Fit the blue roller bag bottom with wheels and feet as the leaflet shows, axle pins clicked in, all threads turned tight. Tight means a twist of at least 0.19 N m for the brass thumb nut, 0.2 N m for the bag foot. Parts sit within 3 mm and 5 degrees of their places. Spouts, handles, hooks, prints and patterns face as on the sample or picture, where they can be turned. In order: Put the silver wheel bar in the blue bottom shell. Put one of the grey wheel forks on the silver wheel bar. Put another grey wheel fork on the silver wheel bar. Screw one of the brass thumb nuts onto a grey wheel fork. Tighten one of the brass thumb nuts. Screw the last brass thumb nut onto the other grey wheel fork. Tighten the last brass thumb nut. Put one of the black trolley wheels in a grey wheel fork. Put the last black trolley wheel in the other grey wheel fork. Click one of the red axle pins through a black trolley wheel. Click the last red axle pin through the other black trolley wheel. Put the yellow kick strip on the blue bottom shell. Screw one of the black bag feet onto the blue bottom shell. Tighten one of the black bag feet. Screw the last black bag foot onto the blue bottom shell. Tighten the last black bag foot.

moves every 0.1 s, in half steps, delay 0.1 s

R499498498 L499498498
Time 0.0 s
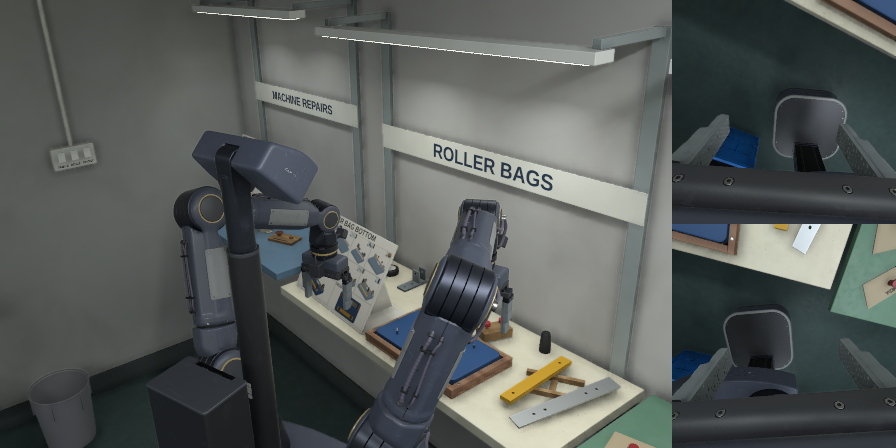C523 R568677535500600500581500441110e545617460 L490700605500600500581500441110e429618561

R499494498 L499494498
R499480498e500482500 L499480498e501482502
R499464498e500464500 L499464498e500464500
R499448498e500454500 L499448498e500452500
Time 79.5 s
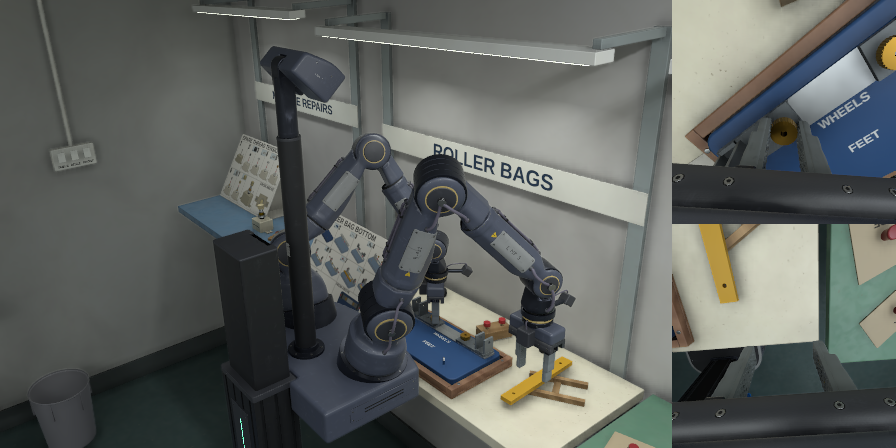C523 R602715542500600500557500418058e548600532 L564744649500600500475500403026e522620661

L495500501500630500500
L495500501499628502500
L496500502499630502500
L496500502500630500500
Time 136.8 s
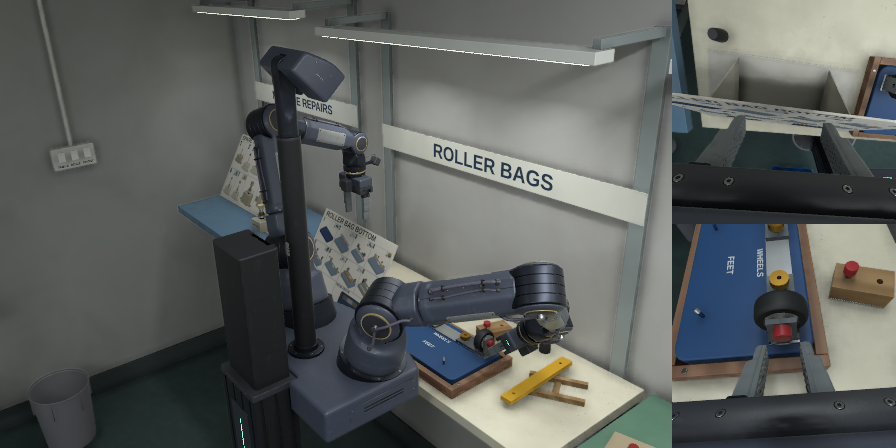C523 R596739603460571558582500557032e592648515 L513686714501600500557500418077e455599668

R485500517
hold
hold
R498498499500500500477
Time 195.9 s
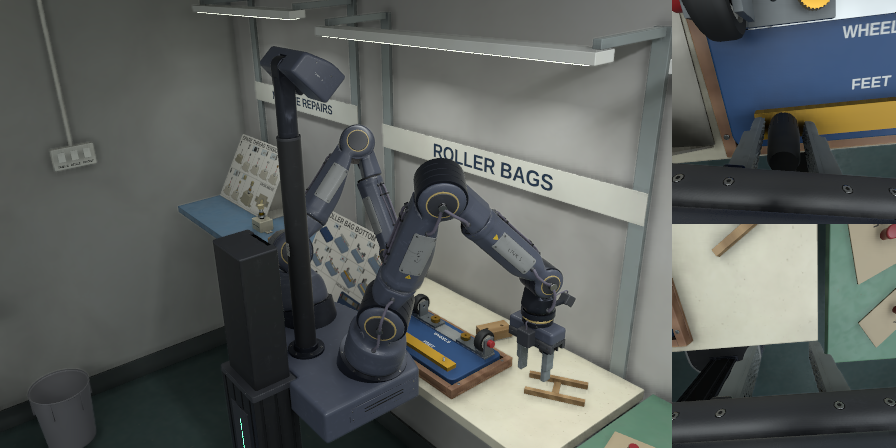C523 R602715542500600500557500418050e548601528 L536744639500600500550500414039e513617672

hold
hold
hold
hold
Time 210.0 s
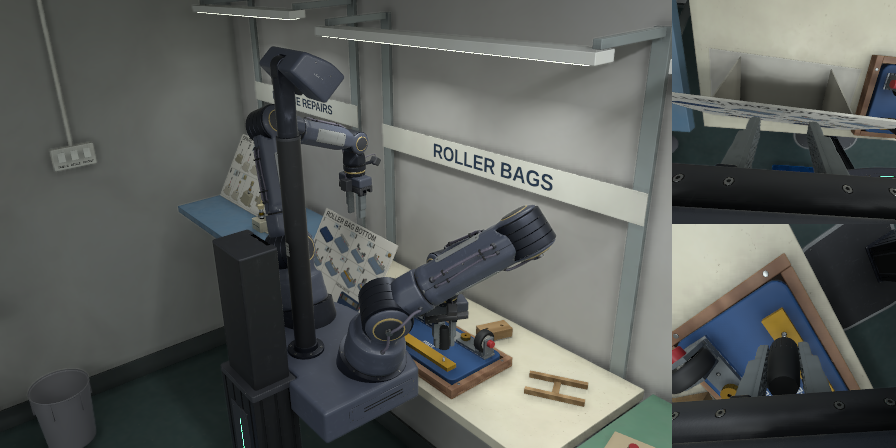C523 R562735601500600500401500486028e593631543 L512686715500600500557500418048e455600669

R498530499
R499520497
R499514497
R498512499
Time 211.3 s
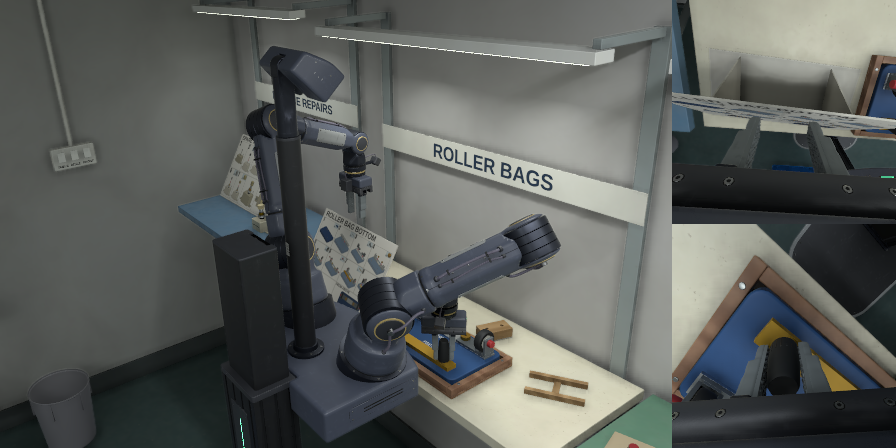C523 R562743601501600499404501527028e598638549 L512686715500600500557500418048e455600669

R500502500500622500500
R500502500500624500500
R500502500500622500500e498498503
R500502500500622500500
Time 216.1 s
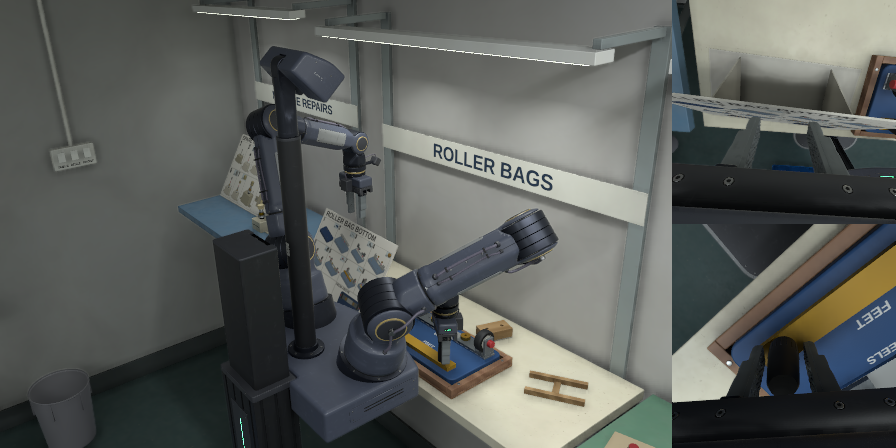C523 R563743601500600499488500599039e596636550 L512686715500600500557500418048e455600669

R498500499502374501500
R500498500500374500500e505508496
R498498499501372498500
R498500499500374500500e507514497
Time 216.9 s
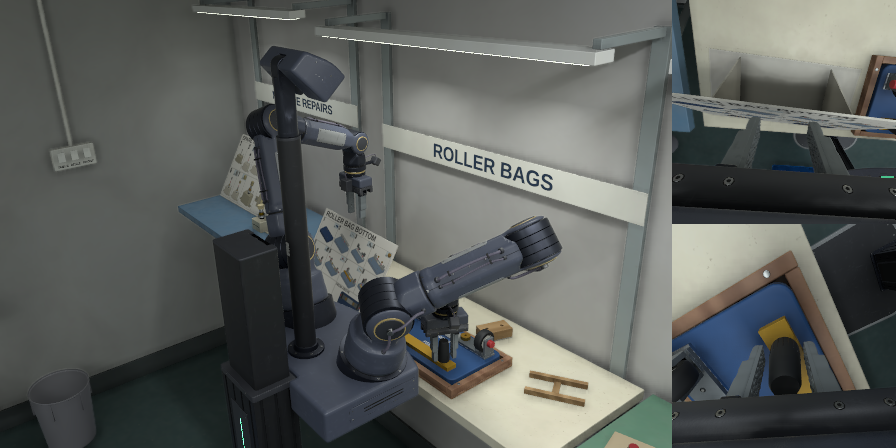C523 R563743601500600500402500480039e598639548 L512686715500600500557500418048e455600669

hold
hold
hold
R500500500500550500500e501504498
R500500500500598500500
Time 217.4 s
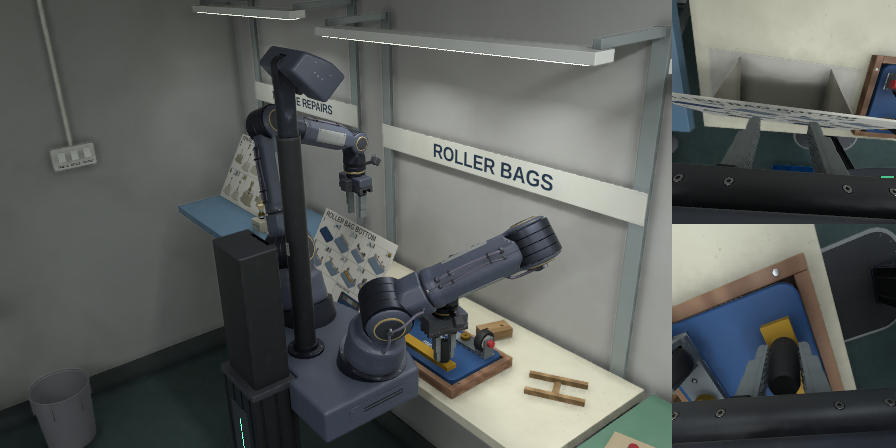C523 R563743601500600499405500469028e598639548 L512686715500600500557500418048e455600669

R500500500500624500500e499496502
R500500500500626500500
R500500500500628500500e498496503
R500500500500630500500
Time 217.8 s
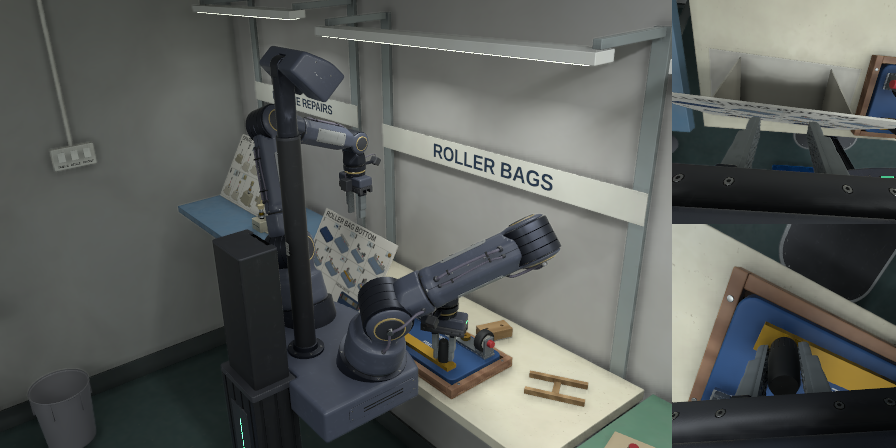C523 R562743601500600500409500541028e598638548 L512686715500600500557500418048e455600669

R500500500500626500500e498494503
R500500500500626500500
R500500500500626500500e497494505
R500500500500628500500
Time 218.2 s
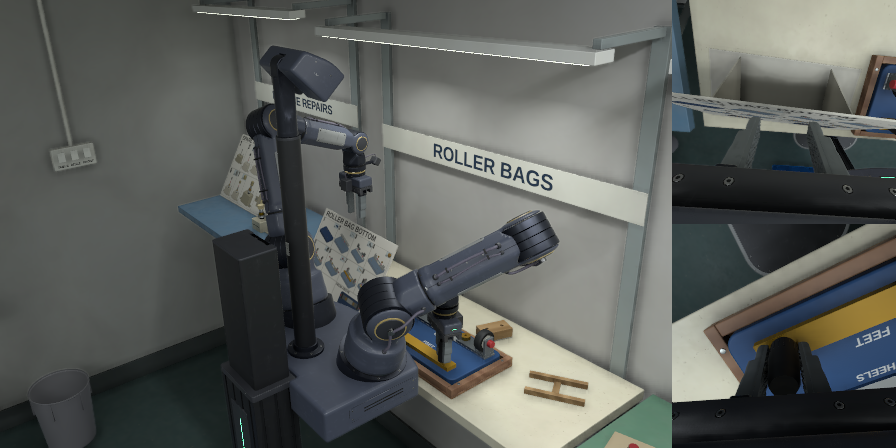C523 R562743601499600500486500599028e597637549 L512686715500600500557500418048e455600669

R500500500500626500500e495494504
R501500498500626500500
R501500498500626500500e495492504
R501500498500626500500
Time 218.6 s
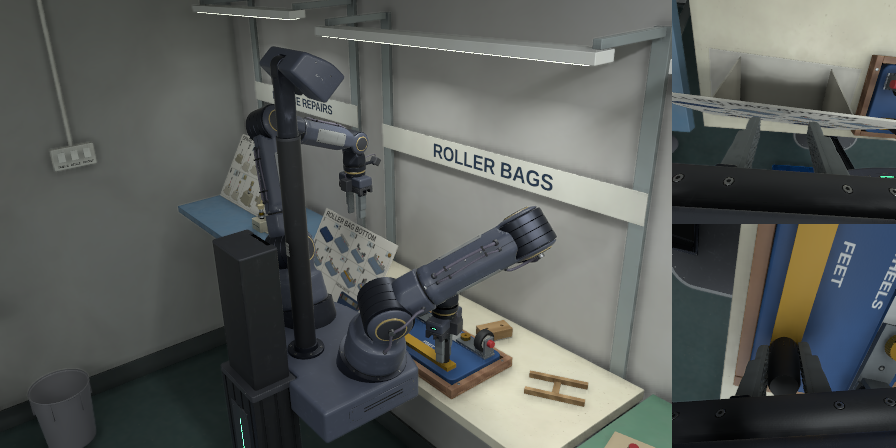C523 R562743601500600500567500574028e596635550 L512686715500600500557500418048e455600669

R501500498500628500500e497494505
R501500498500628500500
R499500497500628500500
R499500497500626500500e496494507
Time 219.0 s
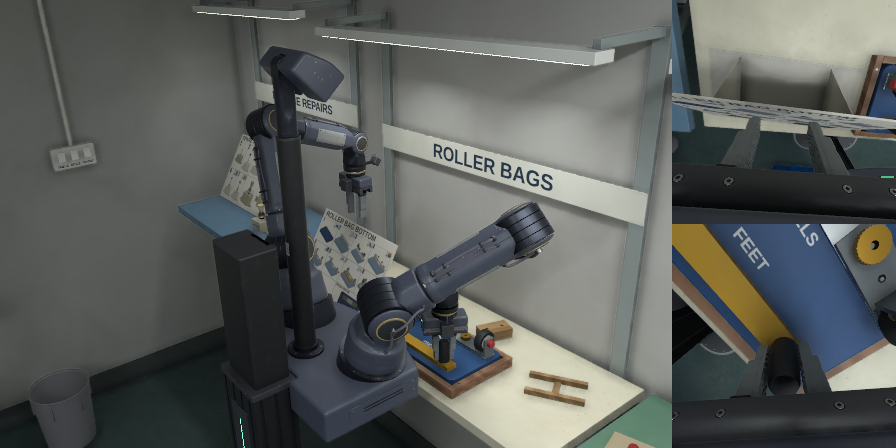C523 R563743601500600500600500494028e595633551 L512686715500600500557500418048e455600669

R499500497500628500500
R498500499500626500500
R498500499500628500500e496492507
R498500499500628500500
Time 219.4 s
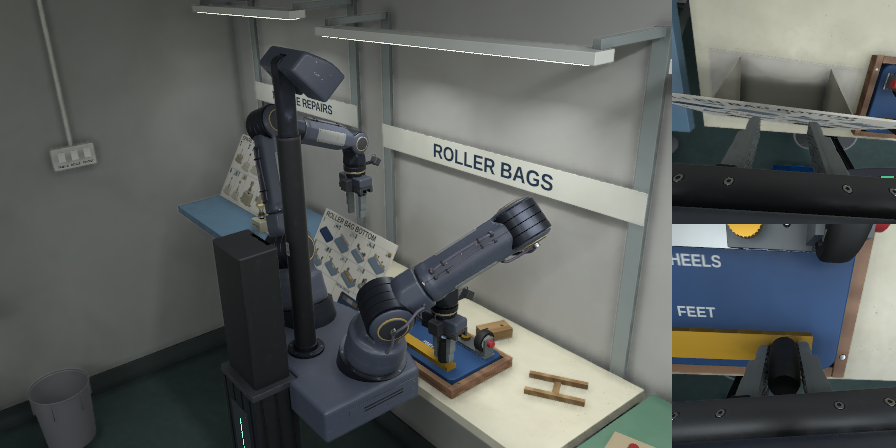C523 R563743601500600500559500419028e593631553 L512686715500600500557500418048e455600669

R498500499500628500500
R498500499500626500500e494492506
R498500499500626500500
R498500499500620500511
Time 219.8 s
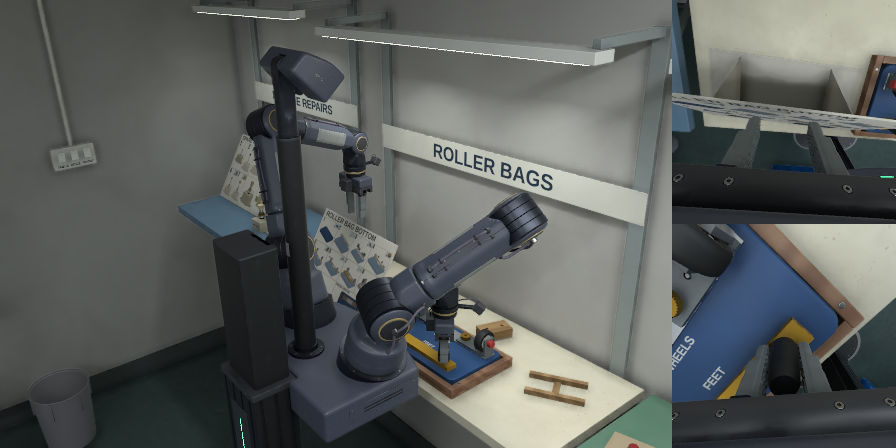C523 R563743601500600500473500404028e592629554 L512686715500600500557500418048e455600669

R498500499500576500500
R498500499500532500500
hold
hold
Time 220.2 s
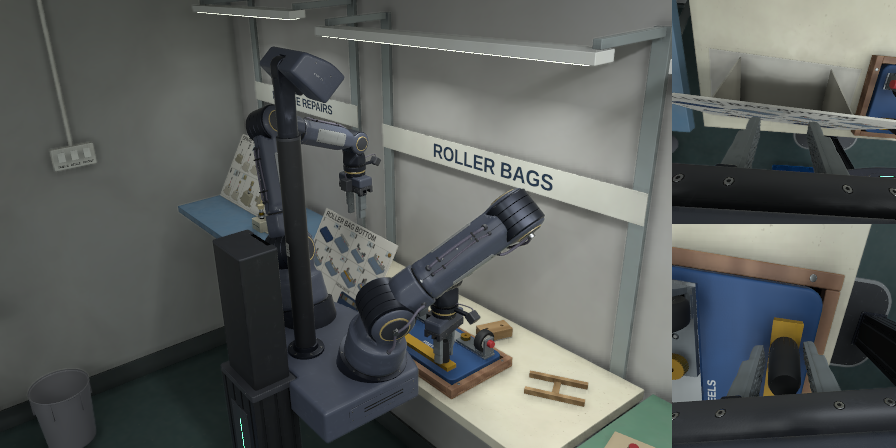C523 R563743601500600499433500426039e591627556 L512686715500600500557500418048e455600669

hold
R498498499500490500500
R498498499500450500500e509510493
R498500499500406500500
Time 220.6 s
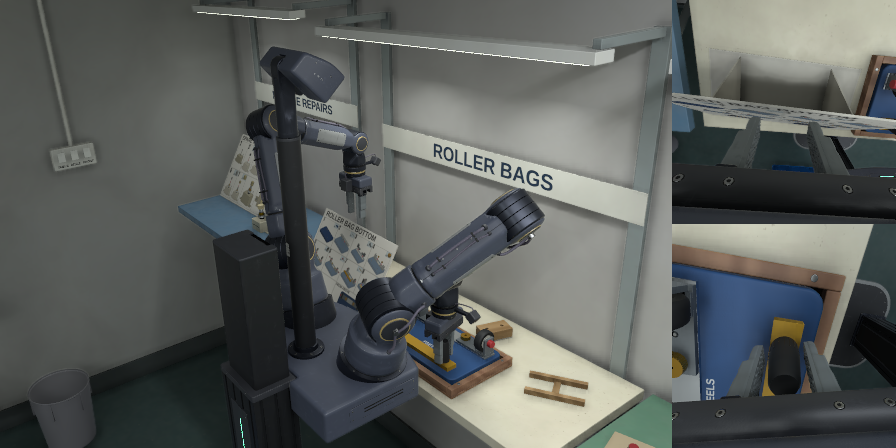C523 R563743601500600499437500422039e591627556 L512686715500600500557500418048e455600669

R499500497500378500500
R499500497500374500500e508512491
R498498499500374500500
R498500499500372500500
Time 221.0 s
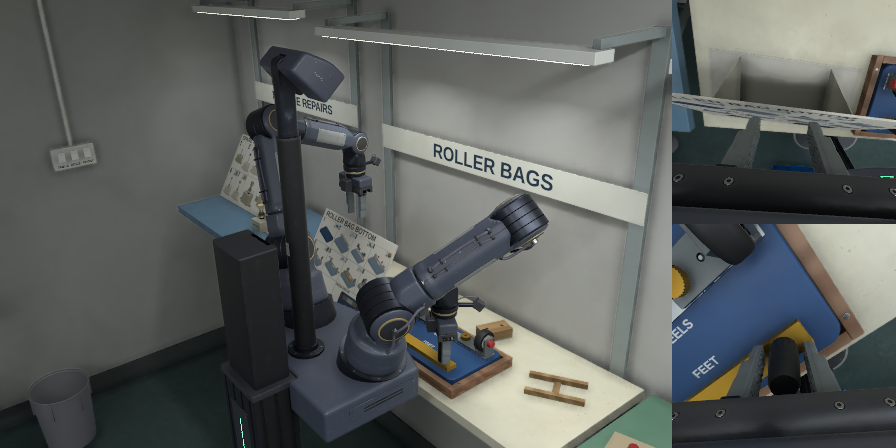C523 R563743601500600500515500401039e592630554 L512686715500600500557500418048e455600669

R500498500500376500500e508512491
R498500499500372500500
R499500497500372500500
R499500497500370500500e507510492
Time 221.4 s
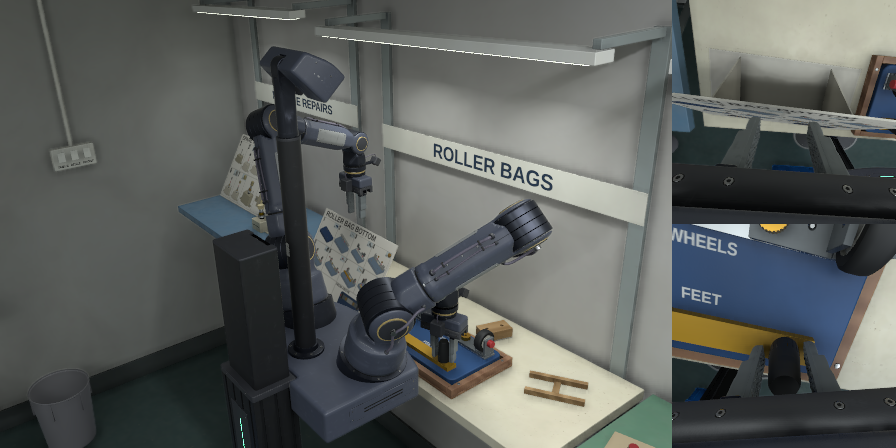C523 R562743601500600500586500449039e594632552 L512686715500600500557500418048e455600669

R498498499500372500500
R498498499500374500500
R498498499500374500500e506512494
R498500499500374500500
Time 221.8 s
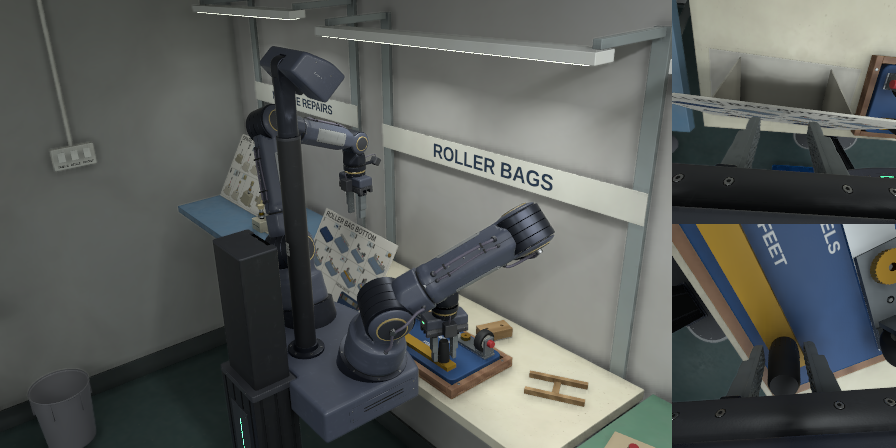C523 R563743601500600500594500535039e595633551 L512686715500600500557500418048e455600669

R500500500500374500500
R500500500500370500500e506510494
R498498499500374500500
R499500497500376500500
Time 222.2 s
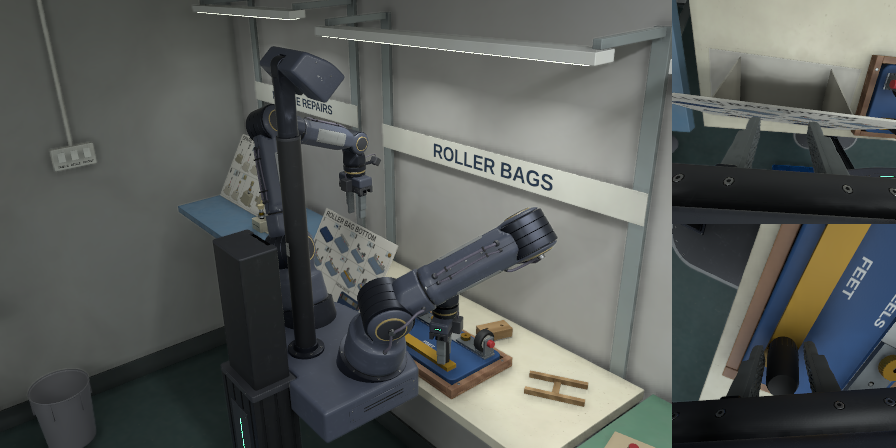C523 R563743601500600500532500595039e596635550 L512686715500600500557500418048e455600669

R499498497500374500500e506510494
R498500499500374500500
R498500499502374501500
R498500499502372501500e504508493
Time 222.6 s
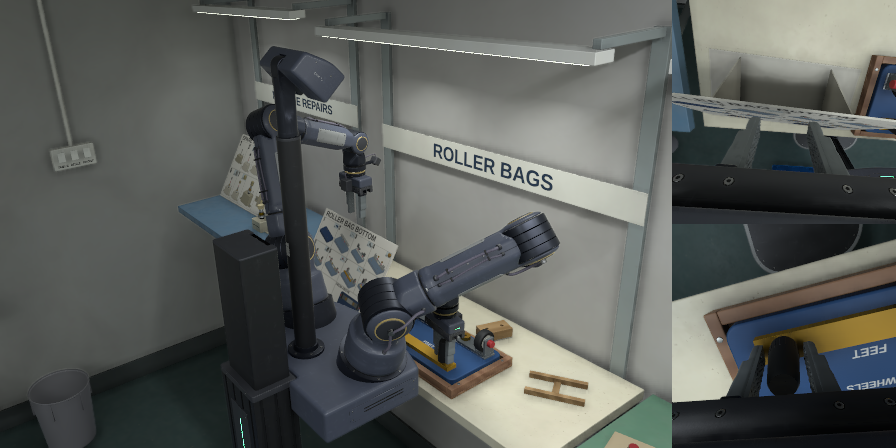C523 R563743601500600499457500590039e597637549 L512686715500600500557500418048e455600669

R499498497500376500500
R499498497501376498500e505510496
R498498499501374498500
R498500499500382500478
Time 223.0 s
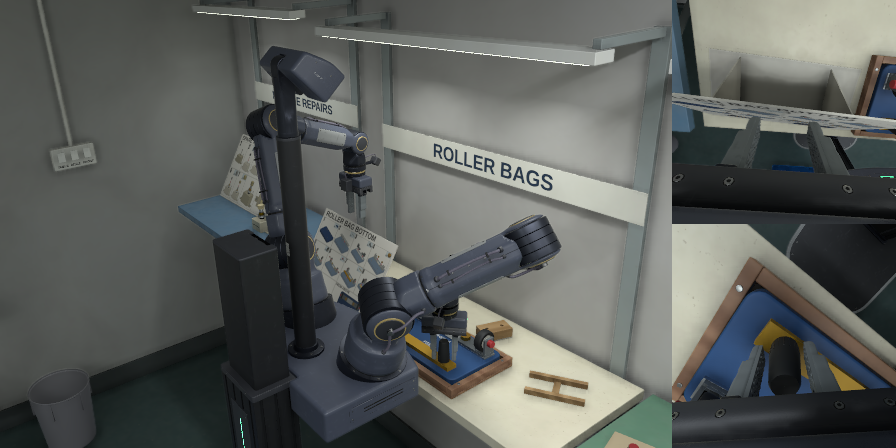C523 R563743601500600500401500512039e598639548 L512686715500600500557500418048e455600669

R498500499500424500500e502508497
R498500499500468500500
hold
hold
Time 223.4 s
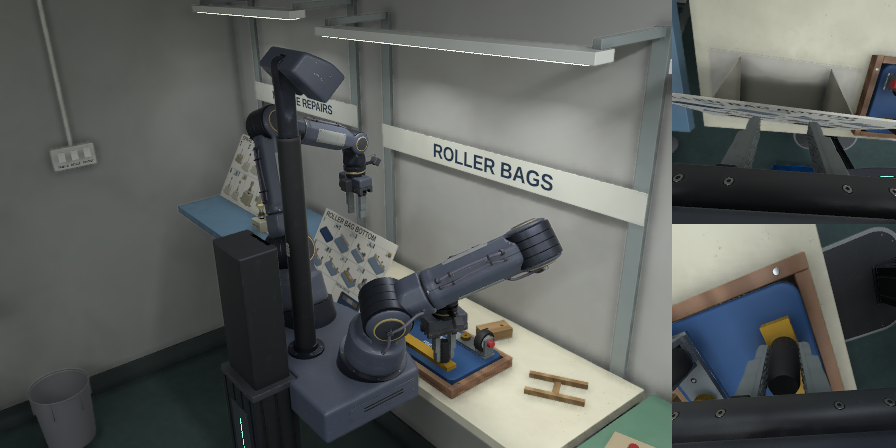C523 R562743601500600500406500467028e598640548 L512686715500600500557500418048e455600669

hold
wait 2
R498498499500550500500
R498498499500598500500
R498498499500622500500e499494502
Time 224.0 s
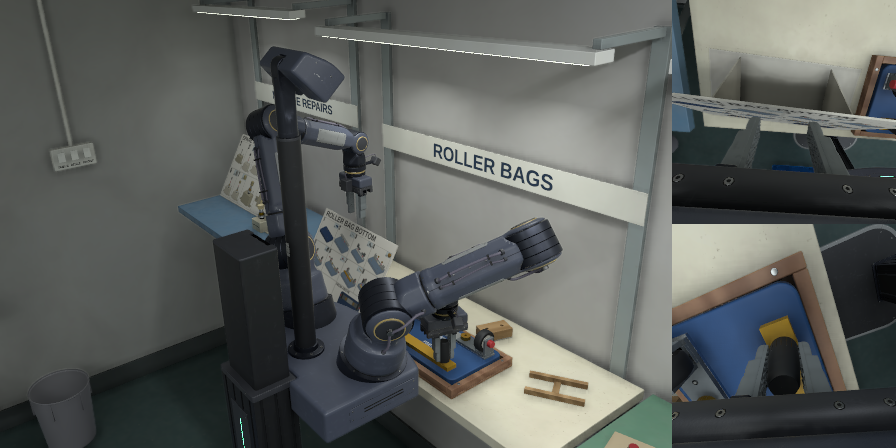C523 R563743601500600500402500478028e598640548 L512686715500600500557500418048e455600669

R498498499500628500500
R498498499500626500500
R498498499500626500500e496492502
R498498499500626500500
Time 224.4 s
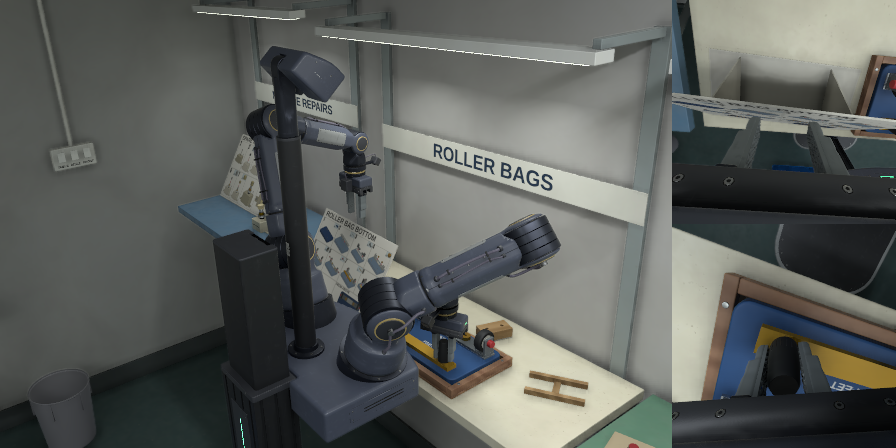C523 R563743601500600500421500561028e597638549 L512686715500600500557500418048e455600669

R498498499500626500500
R498498499500626500500e498496503
R498498499500624500500
R498498499500628500500
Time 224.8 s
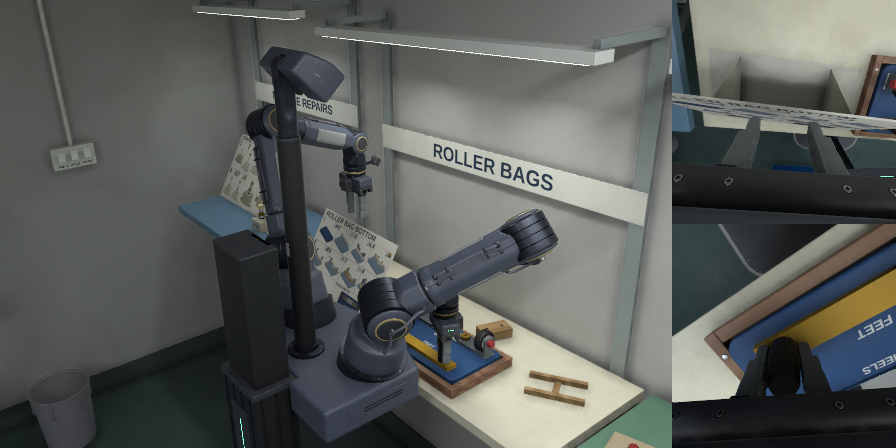C523 R563743601500600500496500600028e597636550 L512686715500600500557500418048e455600669

R498498499500626500500e495490504
R498498499500628500500
R498498499500626500500e496494502
R498498499500628500500
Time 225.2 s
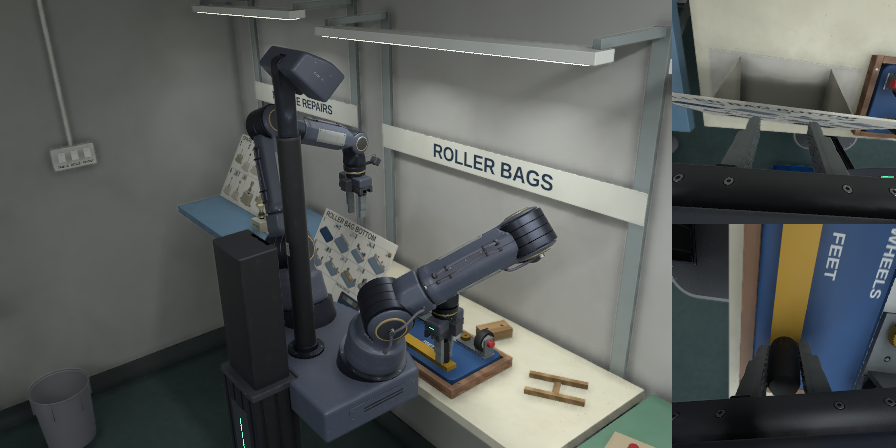C523 R563743601500600500568500574028e596635550 L512686715500600500557500418048e455600669

R500498500500628500500
R500498500500626500500e496492507
R500498500500628500500
R500498500500628500500e497494505
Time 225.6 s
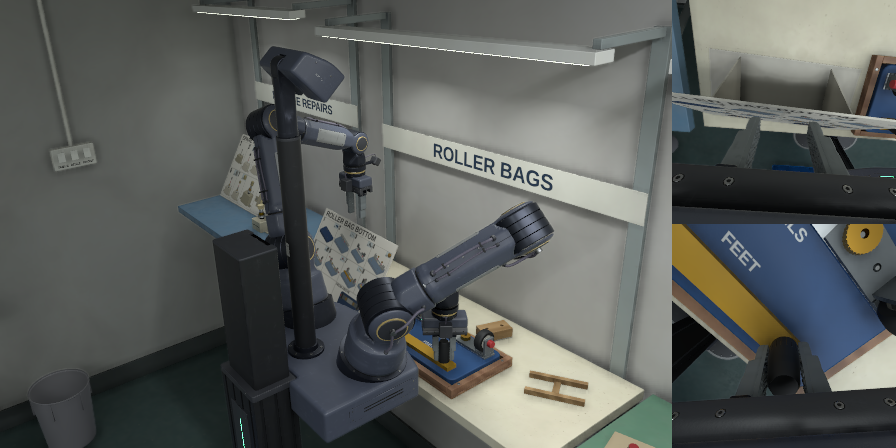C523 R563744601500600500599500483028e595633552 L512686715500600500557500418048e455600669

R500498500500626500500
R500498500500628500500e494492506
R500498500500628500500
R500498500500628500500e494492506
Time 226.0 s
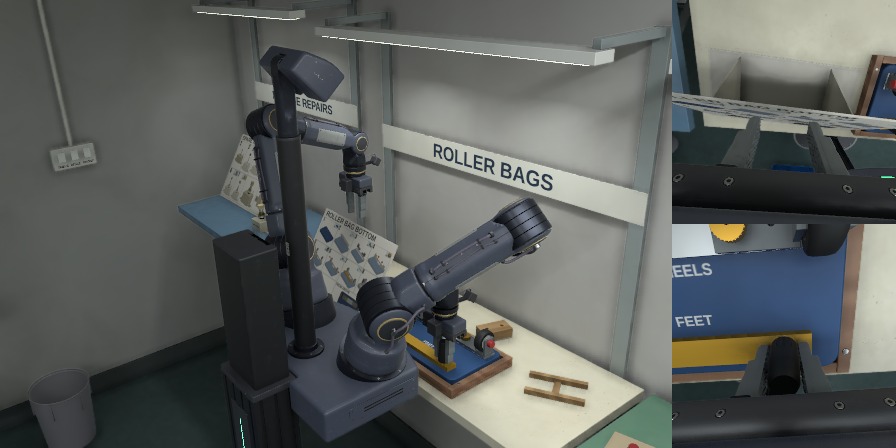C523 R563744601500600500549500413028e594631553 L512686715500600500557500418048e455600669

R498498499500624500500
R498498499500624500500
R498498499500620500511e494492506
R498498499500578500500
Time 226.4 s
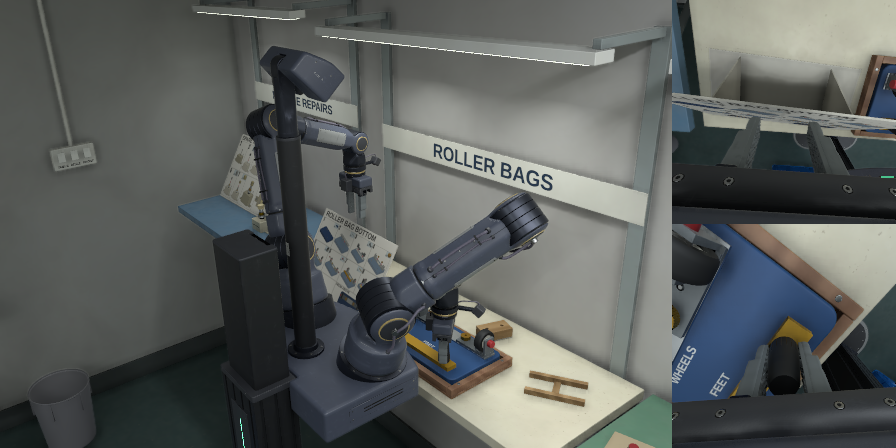C523 R563744601500600500463500407028e592629555 L512686715500600500557500418048e455600669

R498498499500532500500
hold
R499500497500492500500
R499500497500450500500
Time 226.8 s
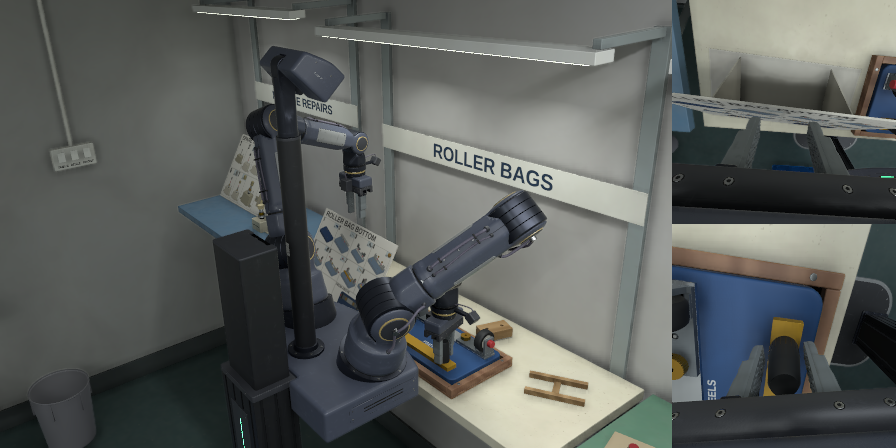C523 R563743601500600500433500426039e592628555 L512686715500600500557500418048e455600669

R498500499500404500500
R498498499500380500500e510512492
R498498499500374500500
R499500497500372500500
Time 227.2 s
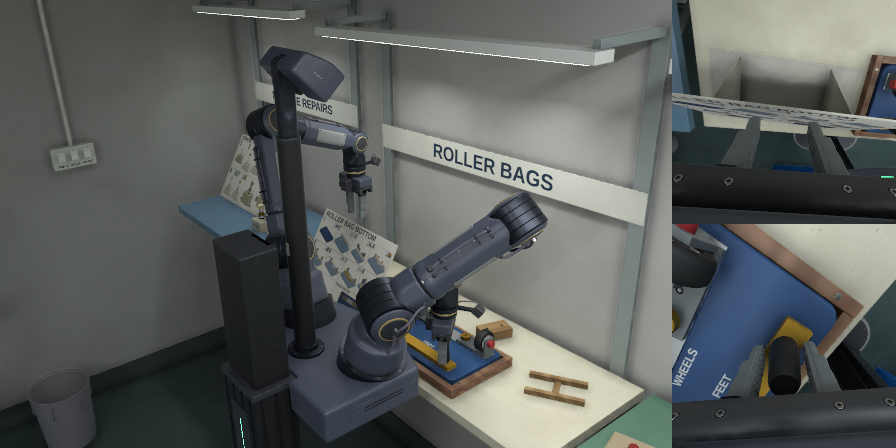C523 R562743601500600500481500402039e592629554 L512686715500600500557500418048e455600669

R498500499500372500500e507512492
R498498499500372500500
R501498498500374500500
R500498500501374498500e507510492
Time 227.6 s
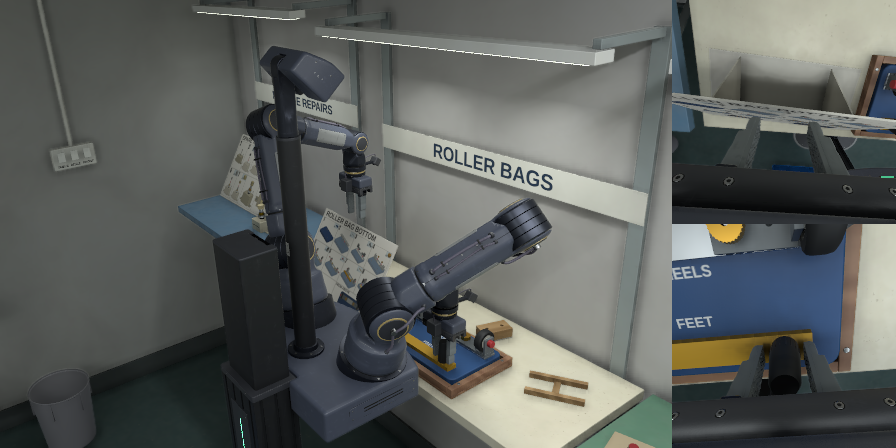C523 R562743601500600500565500424039e594632553 L512686715500600500557500418048e455600669

R498500499501372498500
R497500498500374500500
R499500497500374500500e504508493
R500498500500372500500
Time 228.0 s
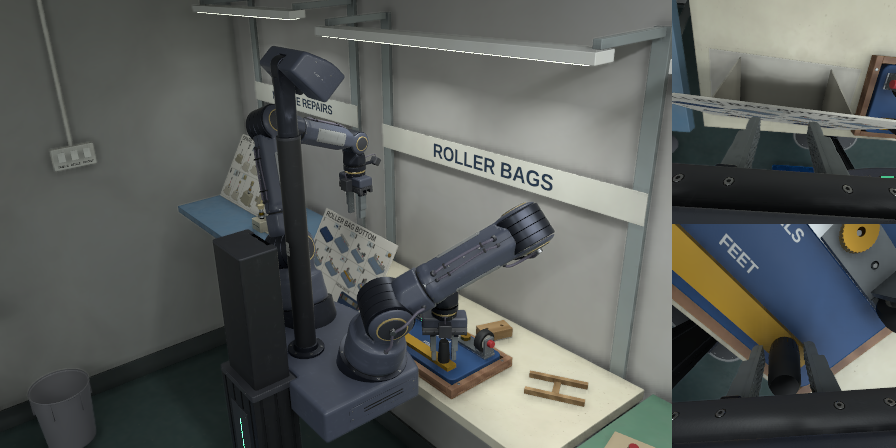C523 R562744601500600500600500503039e595633552 L512686715500600500557500418048e455600669

R498498499500374500500e507514492
R498498499500374500500
R499500497500372500500
R498500499501372498500e505510496
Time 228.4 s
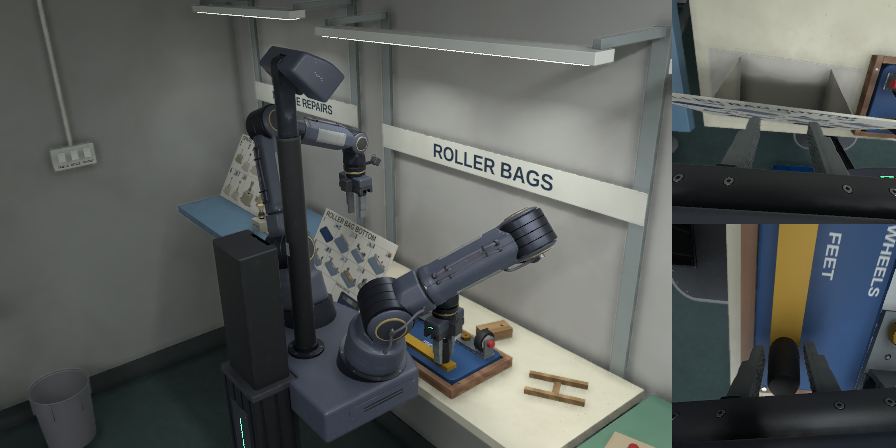C523 R562743601499600500561500579039e596635550 L512686715500600500557500418048e455600669

R498500499501374498500
R499500497500374500500
R501498498500372500500e506508494
R498498499500374500500
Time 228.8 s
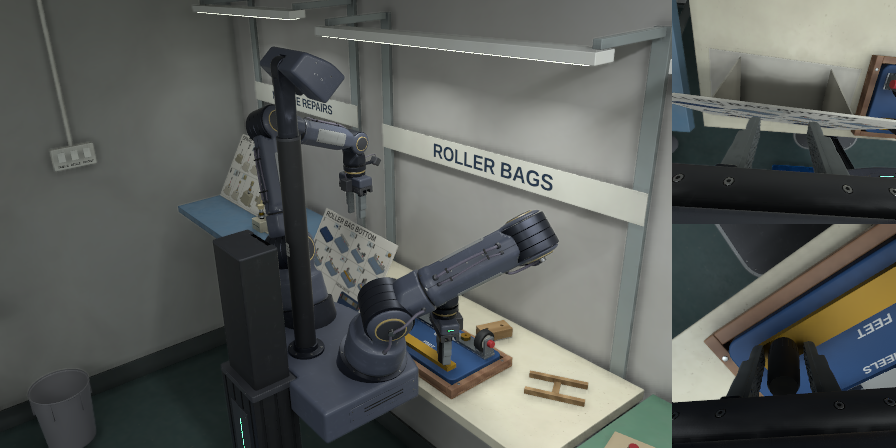C523 R562744601500600500488500599039e597637549 L512686715500600500557500418048e455600669

R498498499500372500500e507514497
R498500499500374500500
R498500499500374500500
R498500499502372501500e503506495
